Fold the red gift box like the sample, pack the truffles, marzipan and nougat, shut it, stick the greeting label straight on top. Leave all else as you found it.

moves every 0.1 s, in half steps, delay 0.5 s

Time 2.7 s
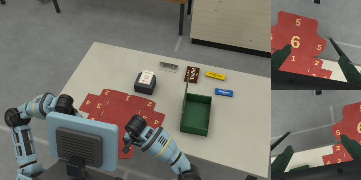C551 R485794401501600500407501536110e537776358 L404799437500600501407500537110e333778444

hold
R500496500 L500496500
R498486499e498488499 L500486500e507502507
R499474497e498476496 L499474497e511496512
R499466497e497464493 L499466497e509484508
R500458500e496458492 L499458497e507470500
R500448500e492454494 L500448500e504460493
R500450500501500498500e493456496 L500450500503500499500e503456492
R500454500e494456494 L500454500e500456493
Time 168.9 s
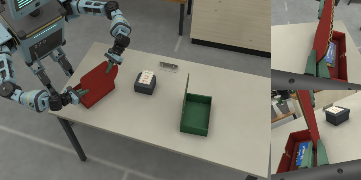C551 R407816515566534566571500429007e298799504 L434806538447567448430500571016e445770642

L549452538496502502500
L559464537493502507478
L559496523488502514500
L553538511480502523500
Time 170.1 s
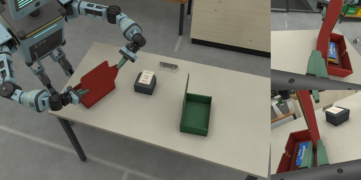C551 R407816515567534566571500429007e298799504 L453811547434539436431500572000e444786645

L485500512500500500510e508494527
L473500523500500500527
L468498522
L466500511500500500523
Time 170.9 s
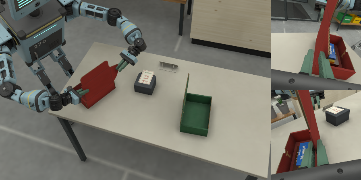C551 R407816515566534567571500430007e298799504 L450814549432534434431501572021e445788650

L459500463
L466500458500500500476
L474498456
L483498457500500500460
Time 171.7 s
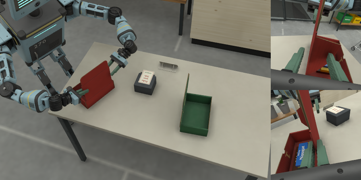C551 R407816514566534567571500430007e298799504 L434814542433534435431501572049e445789650

hold
L497500498500498500495
L497500498500498500495
hold
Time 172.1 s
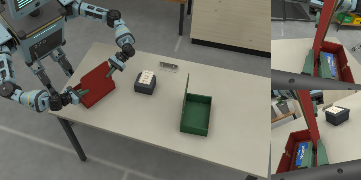C551 R407816514567534566571500429007e297799504 L433814537432534435431501572009e444789645

hold
R499500512493502493500 L496500499493498493500
R498502518484506484500 L489502505486500486500
R489504527477504477500 L481504514476498479500e510506543
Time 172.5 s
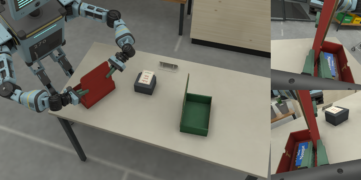C551 R407816514567534566570499429007e297799504 L432814536432534435431501573008e444789645

R483508532469502470500 L473506518468498472500
R480514534463500466500 L470512523464498467500
R478518536461500465500 L467516524461498465500
R478524536461500462500 L468522522459498463500
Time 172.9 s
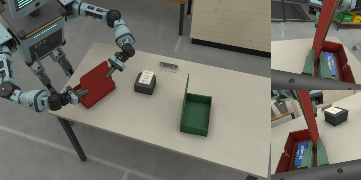C551 R406816515569535564569494428007e296799503 L432814537432534435432506573008e444789645

R480528534461500462500 L468524522458500465500
R485530531464500467500 L473526518463500468500
R488528526469500470500 L477524513469500475500
R493524522477498477500 L483518508476500482500
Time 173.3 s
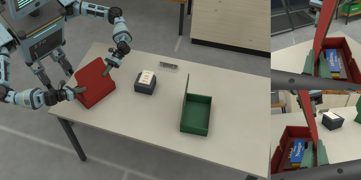C551 R401818520578532554562458434007e282805503 L427816543441532426438542567008e446793660

R496520517484498484510 L485514504482500488500
R498514513
R499510509499500497519 L492502497497500501500
R489506495
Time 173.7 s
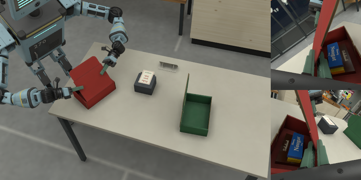C551 R397822525585525547549431447007e274811505 L423821547448526419452570553008e444799668

R475508483500500500506
R463506473
R457504467e461492501
R454504460e461490501
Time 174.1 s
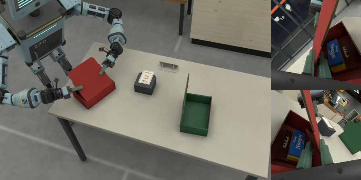C551 R395825528587521545542421455027e271816508 L421823548450522416458578546008e442804672

R454500457502502501467
R462488475506506509500
R473472494509510518500
R484462509514514526500e476424467
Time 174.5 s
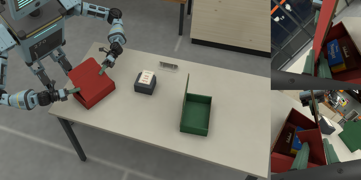C551 R390826524587521545542421455033e266817509 L420823548450522416458579546008e442804672

R491458518518518531500e484414466
R494456520519522532500
R502458526519522529500
R512462529516522527500
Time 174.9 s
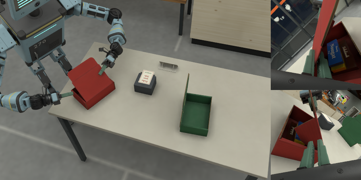C551 R381825517587524543545425451002e258813508 L420823548450522416458579546008e442804672

R515464532517522525500
R517464533517522525500
R519462537517526528500e551480488
R521456540519532529500e566494491
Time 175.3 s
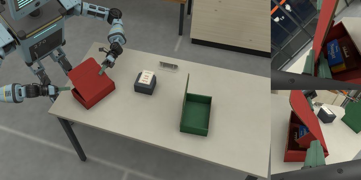C551 R379816521586538535552443436000e254797502 L420823548450522416458579546008e442804671

R523454544521536530500e584502496
R534466557523544534500e617500501
R546482569523552537500e645486510
R553502576522556536500
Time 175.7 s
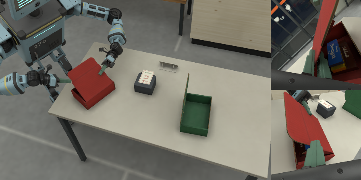C551 R382807529581553525549463421000e263786498 L420823548450522416458579546008e442805671

R552514573519556532500
R543520558513546523500
R530516542509534516500
R514508522504518508500
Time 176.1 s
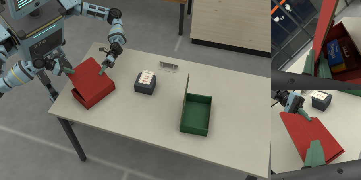C551 R390800541571570510527487405000e287785498 L420823548450522416458579546008e442805671

R504502508502506504500
hold
hold
R491516506 L502502501497498501500
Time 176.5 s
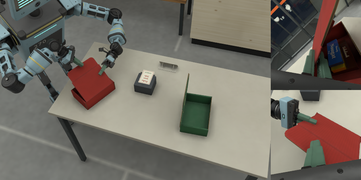C551 R398803553559580497497498400000e309782504 L420823548450522416458579546008e442805671

R484534513500498500500 L502502501497498498500
R481550518 L502502501
R482558517
R490564508 L503498499
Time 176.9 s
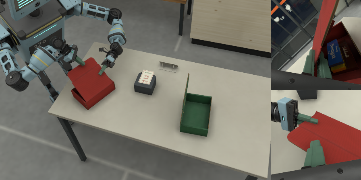C551 R400803555557582495491500400000e315781507 L420823548450522416458579546008e442805671

R500566500
R507562490 L501496498498500503500
R513558484e490522501 L500496500496500502500
R516550479 L500496500497500501500
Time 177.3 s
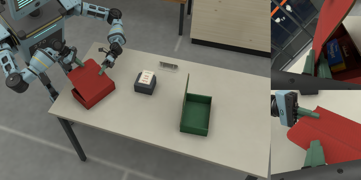C551 R396810558557582495492500400000e313785507 L420824549450521416460580544008e442805672

R517542478 L500496500497500501500
R515540481 L497498501494498498500
R512534486 L494504506491500496500
R506530492 L491508506488502492500
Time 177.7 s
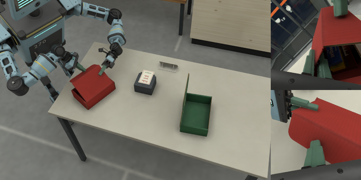C551 R397822557558581496492500400000e311792507 L420825549450521416461581543008e441806672

R502528494 L488510507487504491500
R499526497 L487510508487504491500e489520509
R499522497 L487510508487504491500
R498518499 L488512507486504488500
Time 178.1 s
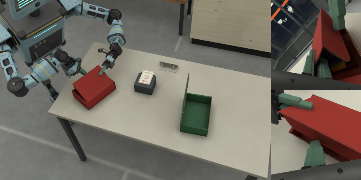C551 R400829554558582496493500400000e309796507 L420825549453519414464585539008e440808673

R498516499 L488514507486504488500
R497512501 L489514505488504489500
R497506501 L489514505489504491500
hold
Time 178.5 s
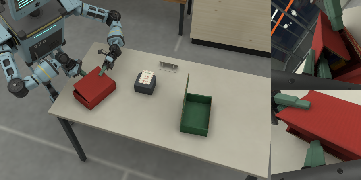C551 R400833554557582496493501400000e309797508 L420828550454515412470590531008e439811675

hold
R504496498
L493506503498502499500
hold
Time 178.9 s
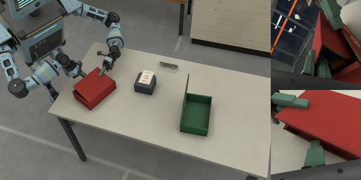C551 R399836555557582496493501400000e308799508 L419830550455511411478595523008e436816676

hold
R496480499498496499500
R489460498499490497500
R489434483499482497500
R494420469498476499500 L493506503
R507432457498476499500e477450477
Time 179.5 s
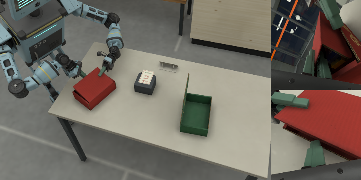C551 R398837555556583496492501400000e308800508 L419830551455510411479595521008e435817677

R520462451501482498500e483466486
R525498459501490498500
R520524473500496500500
R509528489
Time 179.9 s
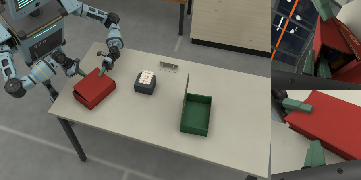C551 R396825552557582503505500400000e305793504 L418830551455510411479596521008e435818677

R501518498 L498502499502500501510
L503498495504492505505
L510492492507486507507
L518494502506488506500
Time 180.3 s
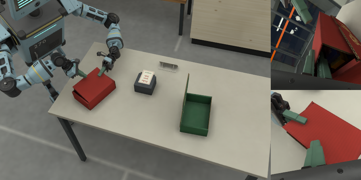C551 R401823544557582508514500401000e303790503 L418830551455510411480596521008e434818677

L522500517502494501504
L527506532
L533504541
L539502545
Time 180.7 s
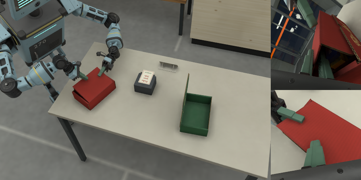C551 R401825544557582508514500401000e302791503 L418830550458511410477595522013e435817677

R500502500 L541500547
R498508503 L532496535
R495516504 L522492524
R494526506 L527486528
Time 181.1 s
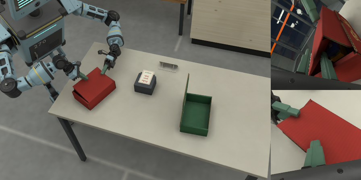C551 R401825544557582508513500401000e302791503 L424830555461512409474594523023e435815681

R493532507 L537478539
R493534507 L542474545
R494534506 L539476545
R495530504 L530482534
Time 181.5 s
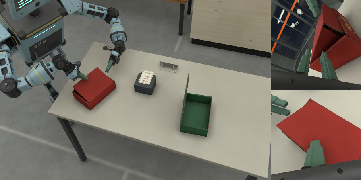C551 R400826544557582508513500401000e302792503 L432830564461512409474594523023e434814689

R496524502 L519488522
R499522502 L509494511
R500520500 L503498502
hold
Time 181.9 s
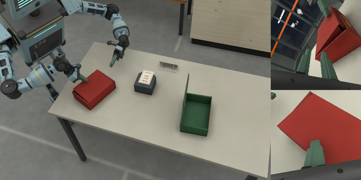C551 R399833545557582508513500401000e300796504 L440825573461512409475594523023e434809696

R500510500
hold
hold
R494486494 L523504506506500494519
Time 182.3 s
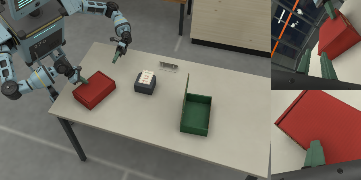C551 R399837546557582508513500401000e300798504 L443823576461512409474594523023e434808698

R491462489 L550508514513500487500
R490446486 L584512525523498477500
R489452488e492468487 L609516534528498468500
R493470493 L622516538532500466500
L622518538534500467500
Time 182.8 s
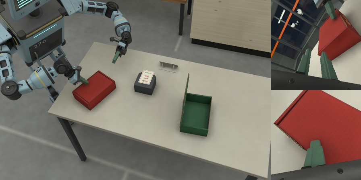C551 R398837546557582508514500401000e299798504 L443823576461512409475594523023e434808697

L623516539534500467500
L619516538533502469500
L594512532527502474500
L563510520518502483500
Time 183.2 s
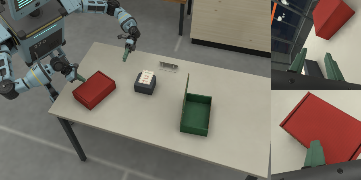C551 R396828543557582508513500401000e298793502 L463826582467535412492592539042e438801696

R500500500 L529504510511500491500
L508502503
hold
hold
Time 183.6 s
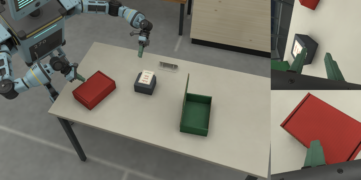C551 R396827543557582508513500401000e298792502 L490829591478563425514578561042e444795683

hold
B509499494
B525497486
B538495479
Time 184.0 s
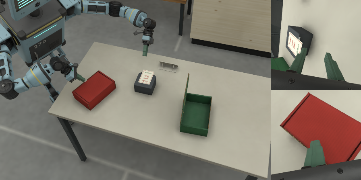C551 R396827543557582508513500401000e298792502 L494830592481567429517574565042e445794680

B541495477
B534496481
B519498490
hold
hold
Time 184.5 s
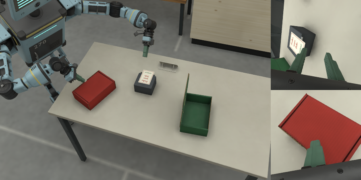C551 R397827536557582506511500401000e298792495 L496829583479567429519574564042e451794669

hold
hold
hold
hold
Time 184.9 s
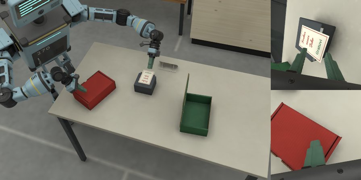C551 R401828521557582504506500400000e299792487 L502830562475567430522574564042e459794655

hold
L496508495
L491518489
L486526481500502500500
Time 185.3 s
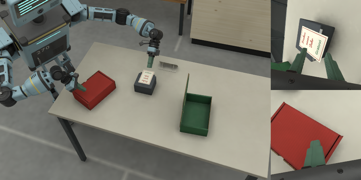C551 R400827522557582504506500400000e299792488 L501830564476567430522574564042e458794656

L488526478
L492522480
L494514487500500500489
L498498496
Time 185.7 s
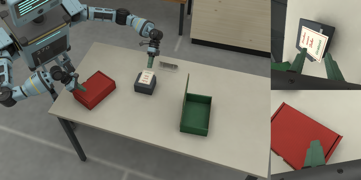C551 R400827522557582504506500400000e299792488 L501830564476567430522574563042e458794656

L501486503500500500481
L501480503
L501482503500500500491
L500486500
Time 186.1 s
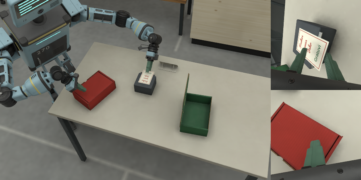C551 R400827522557582504506500400000e299792488 L499836559475567430522574563042e458797653

L501492498500500500493
L500500500
L500502500
hold
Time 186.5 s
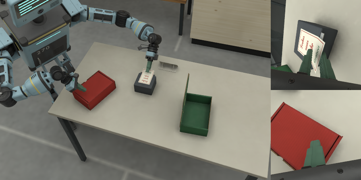C551 R400827522557582504506500400000e299792488 L498833559475567430522574563011e458796653

hold
hold
L500494500
L500484500
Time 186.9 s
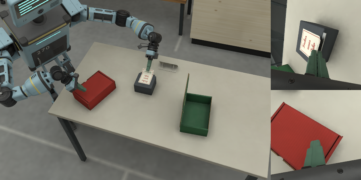C551 R400827522557582504506500400000e299792488 L499832560475567430523574563000e458795654

L500466500
L500448500
L502424501
L500410500
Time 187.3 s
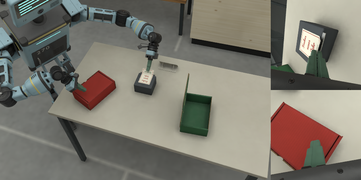C551 R400827522557582504506500400000e299792488 L499832560475567430523574563000e458795654

L500422500
L500450500
L501476498
hold
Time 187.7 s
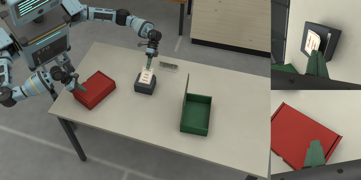C551 R400827522557582504506500400000e299792488 L499823560475567430522574563000e459791654

L500500500
hold
hold
hold
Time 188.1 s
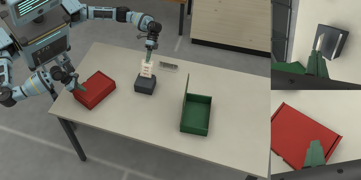C551 R400827522557582504506500400000e299792488 L499809560475567430523574563000e460787653

R499498483499492502500 L485502490500494500500
R499498461499484502500 L467502478503488499500
R498496434499472504500 L445502463506482499500
R494496415498462506500 L428502452506476499500
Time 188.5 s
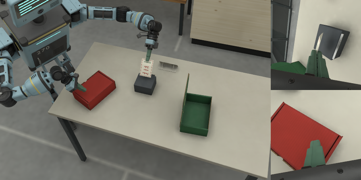C551 R400827522557582504506500400000e299792488 L499809560475567430522574563000e460787653

R495492398499458504500 L416502446504472501500e500492514
R496492394498454503500 L411502443504470501500
R495492398499454502500 L409502442504468501500
R497494407500456500500 L406502440503466499500
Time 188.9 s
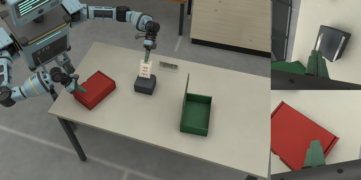C551 R400827518556583506512500401000e297791487 L495809558478568430520574565000e460787656

R497496426500466500500 L409500442503466499500
R497496447500476500500 L413500442500468500500
R499498473498488499500 L412500441500468500500
L407500441500468500500
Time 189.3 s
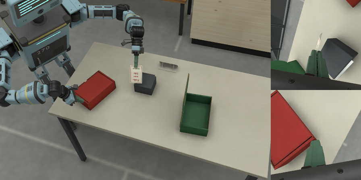C551 R399826495547585524545500411000e297788487 L476809545495571430505570571000e460786656

R499502497 L406500440498466499500
L406500440497466498500
L406498440495466497500
L407500441495466497500
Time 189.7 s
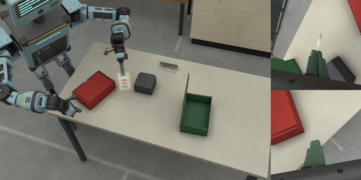C551 R398825480541585534564501423000e304786488 L456810532512572432488570571000e460788642

L412500444495468497500
L419500448495472497500e439484397
L437500461496478499500e453468426
L457500474496484499500e467466449
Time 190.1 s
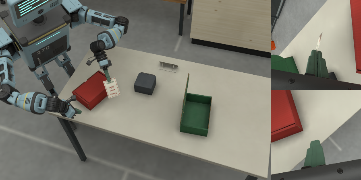C551 R398825480541585534564500423000e304786488 L435810519529571436472571565000e454791617

L479500488498492499500e482478473
L493500496
hold
hold
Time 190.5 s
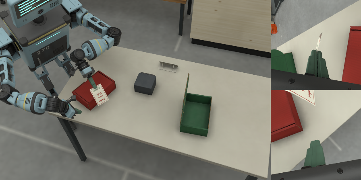C551 R398825480541585534564500423000e304786488 L418810509543568441461573556000e443790599

B499500500
B491500505
B477501515
B462501526
